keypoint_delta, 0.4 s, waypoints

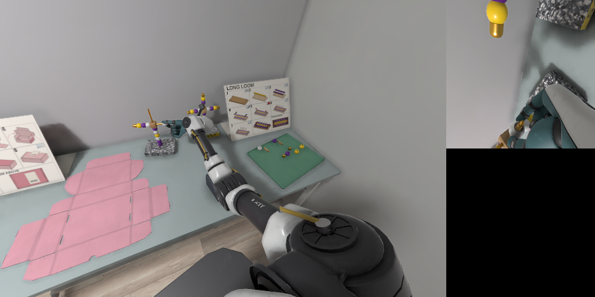R -267 456 627, -99 -12 11, -5 87 50, 10, tips 15 29 125, 15 65 126, 6 43 73, -10 40 65, -21 39 58. Base. Head -35 41. Camera 628, 3 70 71, 100 -4 0

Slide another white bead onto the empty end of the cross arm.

R470501494500503505501495501t500502500i500497499m500500500r500500500l500500500 B500500500 E500500
